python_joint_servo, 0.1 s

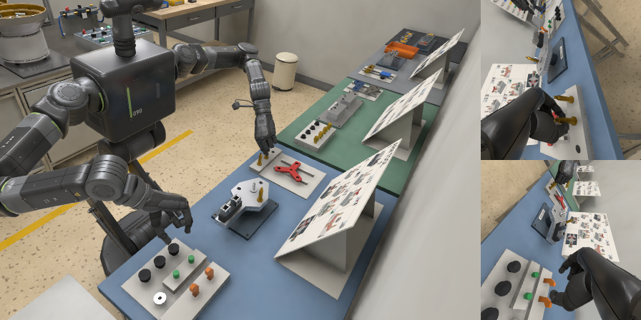R joints 65 68 -49 110 91 -63 -46, 489 -275 997, 41 -11 -91, 26 96 0, 22, tips 15 21 124, 15 73 125, 6 44 74, -10 41 66, -21 39 60. L joints 59 77 -64 127 69 -46 -20, 424 257 904, 36 17 -92, -42 91 0, 0, tips 15 -36 124, 16 -58 125, 7 -44 71, -10 -40 63, -21 -39 57. Torso joints 270. Base. Camera 847 -593 1613, -42 66 -63, 81 58 7
right.servo_j([1.136, 1.187, -0.859, 1.927, 1.586, -1.106, -0.799])
right.gripper.move(0.022)
right.move_thumb(0.015, 0.021, 0.124)
right.move_index(0.015, 0.073, 0.125)
right.move_middle(0.006, 0.044, 0.074)
right.move_ring(-0.010, 0.041, 0.066)
right.move_little(-0.021, 0.039, 0.060)
left.servo_j([1.028, 1.343, -1.121, 2.218, 1.196, -0.811, -0.345])
left.gripper.move(0.000)
left.move_thumb(0.015, -0.036, 0.124)
left.move_index(0.016, -0.058, 0.125)
left.move_middle(0.007, -0.044, 0.071)
left.move_ring(-0.010, -0.040, 0.063)
left.move_little(-0.021, -0.039, 0.057)
torso.move(0.270)
base.move(0.000, 0.000, 0.000)

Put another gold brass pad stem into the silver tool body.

right.gripper.move(0.023)
right.move_thumb(0.015, 0.020, 0.124)
left.servo_j([1.035, 1.343, -1.117, 2.219, 1.205, -0.819, -0.348])
left.move_thumb(0.016, -0.047, 0.121)
left.move_index(0.018, -0.047, 0.121)
left.move_middle(0.007, -0.044, 0.068)
left.move_ring(-0.010, -0.040, 0.061)
left.move_little(-0.020, -0.039, 0.055)
